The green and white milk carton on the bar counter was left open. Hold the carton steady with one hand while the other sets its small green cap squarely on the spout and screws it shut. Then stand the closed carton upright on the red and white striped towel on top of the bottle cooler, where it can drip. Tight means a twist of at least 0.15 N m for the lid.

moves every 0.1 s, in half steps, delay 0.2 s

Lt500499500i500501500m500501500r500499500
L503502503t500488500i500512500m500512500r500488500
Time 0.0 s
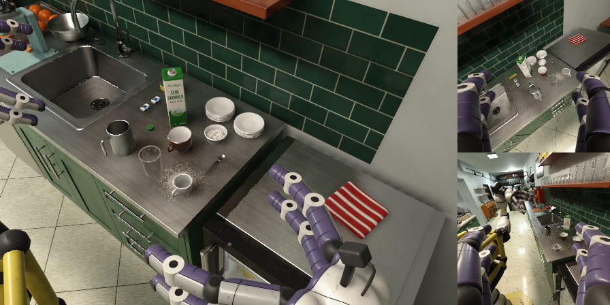C548 R502610313432517571573513567201t529383735i529616735m471616735r471384735e559701200 L379621423572553545534529411202t529617735i529383734m471383734r471617734e253671409

L505504508i500512500m500512500r500488500
L511506517497500501500t500490500i500511500m500511500r500489500
L519510524495502502500t500494500i500511500m500511500r500489500
L527516536494502504500t500495500i500511500m500511500r500489500
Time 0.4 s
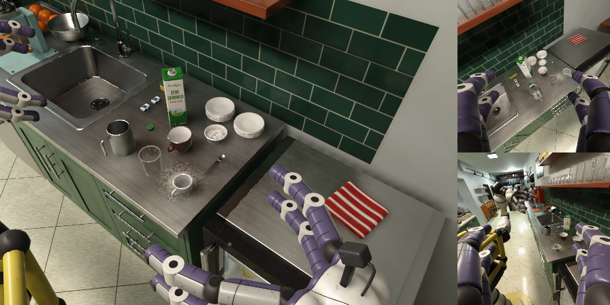C548 R502610313432517571573512567201t529383735i529616735m471616735r471384735e559701200 L380622425572554544534528410183t529605735i529396735m471396735r471604735e253671410

L531520546494502504500t500494500i500511500m500511500r500489500
L539522556492502503500t500493500i500511500m500511500r500489500
L546526565492502503500t500492500i500511500m500511500r500489500
L550528571492500505500t500492500i500511500m500511500r500489500
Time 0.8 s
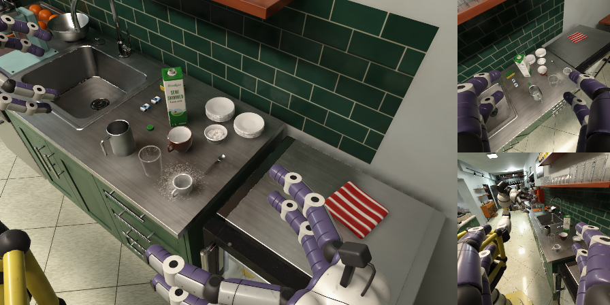C548 R502610313432517571573512567201t529383735i529616735m471616735r471384735e559701200 L387626434571558539531524408161t529597735i529409735m471409735r471591735e257670416

L551530573492500505500t500492500i500511500m500511500r500489500
L549530572492500505500t500491500i500512500m500512500r500488500
L550530575492500503500t500491500i500512500m500512500r500488500
L552530576492500503500t500491500i500512500m500512500r500488500
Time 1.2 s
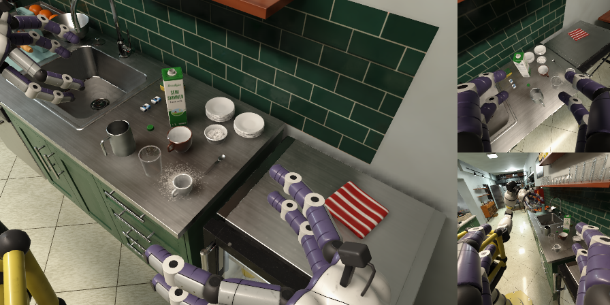C548 R502610313432517571573512567201t529383735i529616735m471616735r471384735e559701200 L398632448569564533528518406137t529586735i529423735m471423735r471577735e263668423

L553530574492500503500t500491500i500510500m500510500r500490500
L551530573492500503500t500490500i500505500m500505500r500495500
L552530576492500503500t500490500i500503500m500503500r500497500
L552532576492500503500t500490500
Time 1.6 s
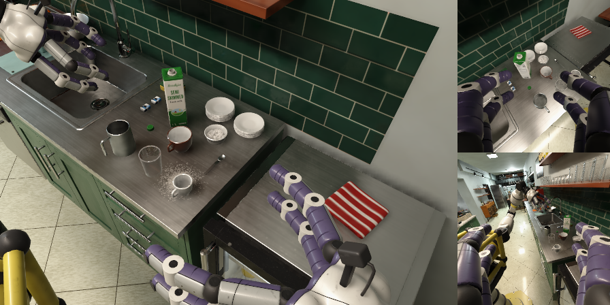C548 R502610313432517571573512567201t529383735i529616735m471616735r471384735e559701200 L409639464567570525525511404112t529574735i529436735m471436735r471564735e271665431

L552530576492500503500t500498499i500507499m500507499r500493499
L551532573494500504500t500490499i500520498m500520498r500480498
L551532569494500504500t500495500i500506500m500506500r500494500
L550534560494500504500t500498501i500494501m500494501r500506501
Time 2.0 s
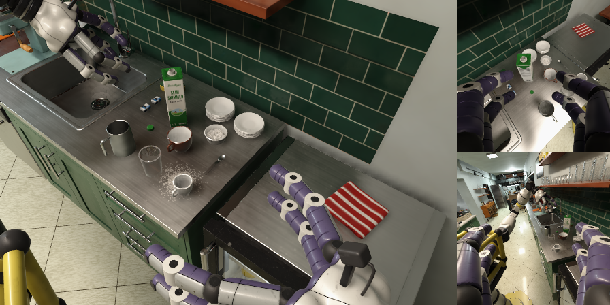C548 R502610313432517571573512567201t529383735i529616735m471616735r471384735e559701200 L420646479565574518522504403096t529565734i529443734m471443734r471557734e282664440

L548536553497498503500t500502500
L547540544499498502500t500502500
L545540532500498500500
L542542525500498500500
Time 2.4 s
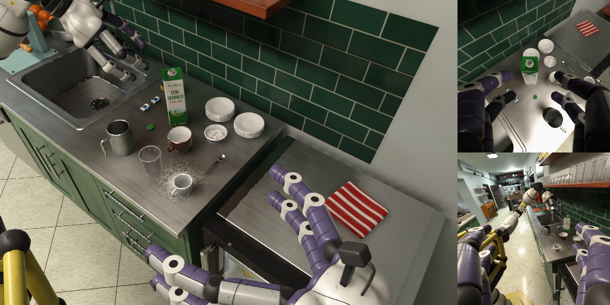C548 R502610313432517571573512567201t529383735i529616735m471616735r471384735e559701200 L430654490563577513520500402098t529562735i529438735m471438735r471562735e292664448

L539544517
L534542511
L531538508
L526530506
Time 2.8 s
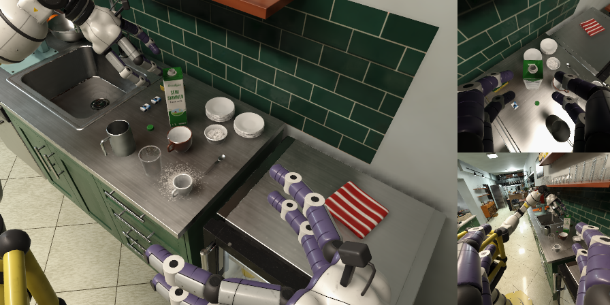C548 R502610313432517571573512567201t529383735i529616735m471616735r471384735e559701200 L439663494562577513521499402099t529563735i529438735m471438735r471562735e295665450

L520524503
L515516501
L508510501
L504506501
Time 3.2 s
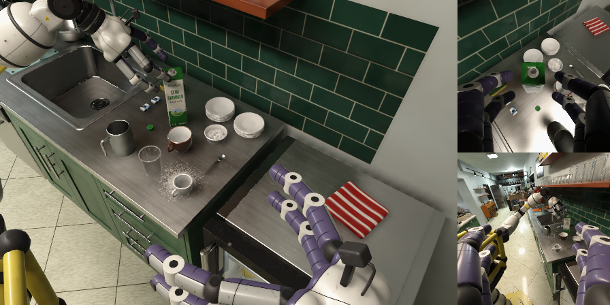C548 R502610313432517571573512567201t529383735i529616735m471616735r471384735e559701200 L443669495562577513521500402099t529563735i529438735m471438735r471562735e296665450

hold
hold
Lt500499500i500501500m500501500r500499500
L504504501
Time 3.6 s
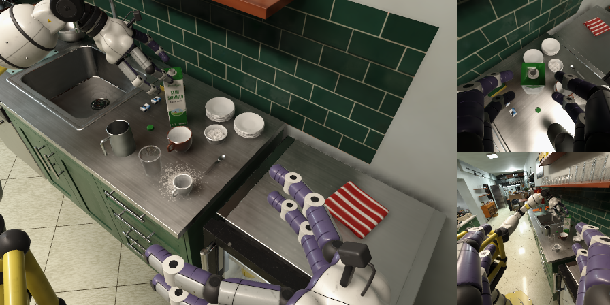C548 R502610313432517571573512567201t529383735i529616735m471616735r471384735e559701200 L444670495563577514521500402099t529563735i529438735m471438735r471562735e295665450

L507510503t500496500i500504500m500504500r500496500
L515520506t500494499i500509499m500509499r500491499
L521526506t500496500i500504500m500504500r500496500
L525530507i500502500m500502500r500498500
L527532508t500492499i500511498m500511498r500489498
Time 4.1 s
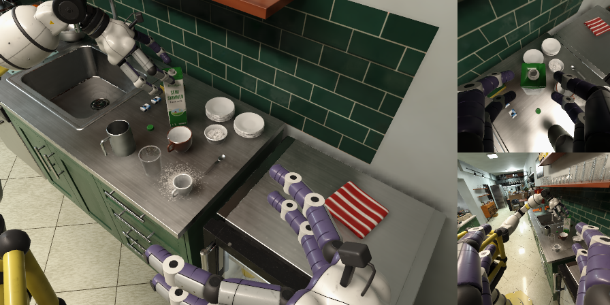C548 R502610313432517571573512567201t529383735i529616735m471616735r471384735e559701200 L446673496563577514521500402089t529558734i529444734m471444734r471556734e296665451

L523530507t500496500i500504500m500504500r500496500
L518522505t500494499i500509499m500509499r500491499
L510512502t500488498i500516497m500516497r500484497
L504506501t500500501i500498501m500498501r500502501
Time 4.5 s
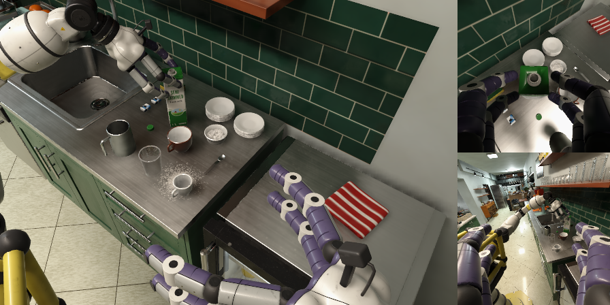C548 R502610314432517571573513567201t529383735i529616735m471616735r471384735e559701200 L451679497562577513521500402077t529552734i529450734m471450734r471550734e299666452

L502502501
Li500490502m500489502r500510502
Lt500489498i500516497m500516497r500484497
L500502500t500476494i500535491m500535491r500465491
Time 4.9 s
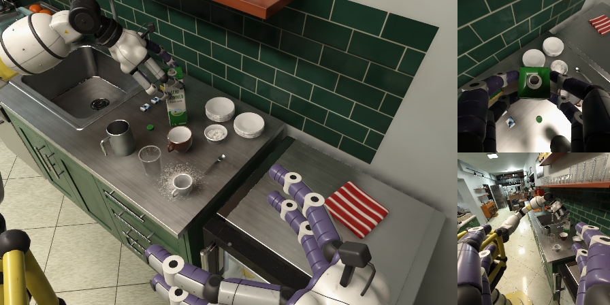C548 R502610313432517571573512567201t529383735i529616735m471616735r471384735e559701200 L452680497563577514521500402075t529551735i529450735m471450735r471550735e299666452

Lt500491500i500509500m500508500r500492500
Lt500496499i500507499m500506499r500493499
L502502501t500485496i500522494m500521494r500477494
L502502501t500474491i500539486m500537487r500462487
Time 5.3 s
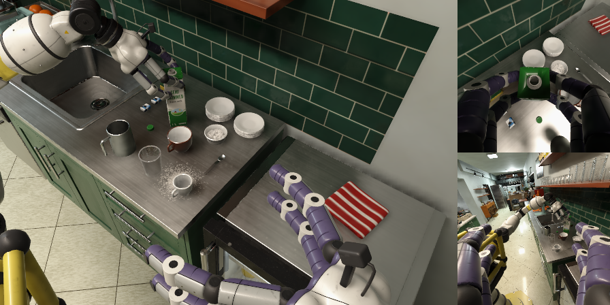C548 R502610313432517571573512567201t529383735i529616735m471616735r471384735e559701200 L452680497563577514521500402062t530544734i529457734m471458734r471543734e299666452

Lt500472491i500541485m500539486r500460486
Li500540486m500538487
hold
hold
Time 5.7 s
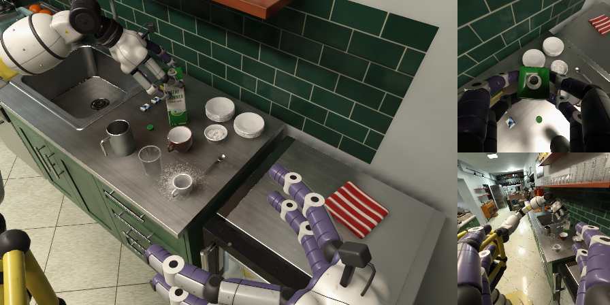C548 R502610313432517571573512567201t529383735i529616735m471616735r471384735e559701200 L452680497562577514521500402059t530543733i529458734m471460733r471541733e299666452

L502498501
L502492501
L501480498
L500466496
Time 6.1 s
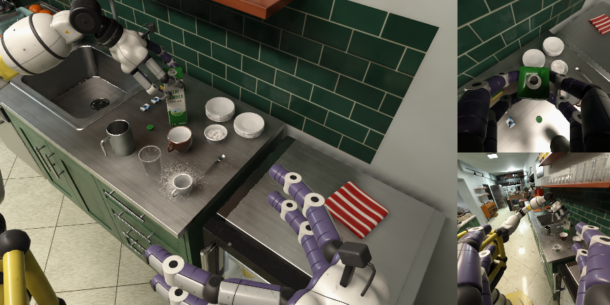C548 R502610313432517571573512567201t529383735i529616735m471616735r471384735e559701200 L453680497562577514521500402059t530543733i529458734m471460733r471541733e300666452

L500452494i500540485m500530489r500468489
L503442493
L506432483
L509432471
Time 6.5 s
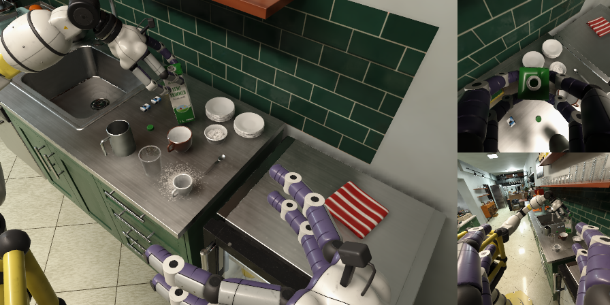C548 R502610313432517571573512567201t529383735i529616735m471616735r471384735e559701200 L453673497562577514521500402059t530543733i529458734m471465732r471536732e304667455

L511438459
L516448448
L521462435500498500500
L524472426
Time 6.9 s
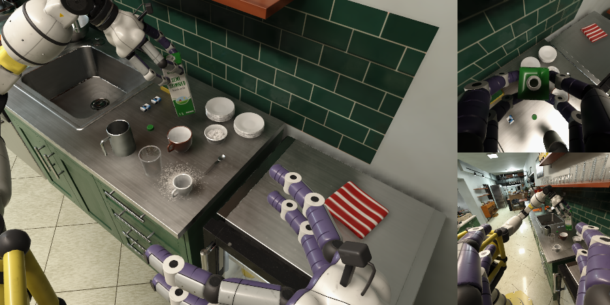C548 R502610313432517571573512567201t529383735i529616735m471616735r471384735e559701200 L454660490562577514521500402059t530543733i529458734m471464732r471536732e313670459

L525482418
L527488412499500497500e529502509
L528492410499498497500e531496508
L525494413
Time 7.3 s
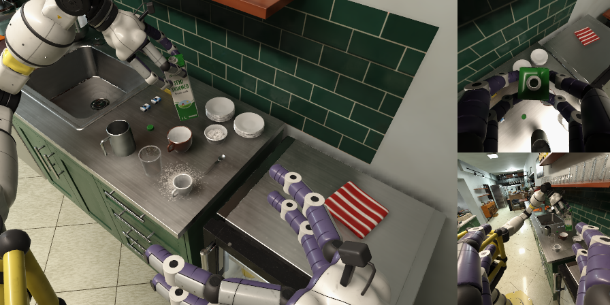C548 R502610314432517571573513567201t529383735i529616735m471616735r471384735e559701200 L459656475562577515523501403059t530543733i529458734m471464732r471536732e321671462

L525498411498500499500
L526502416
L524506419i501541485r501470489
L522508431498502499500
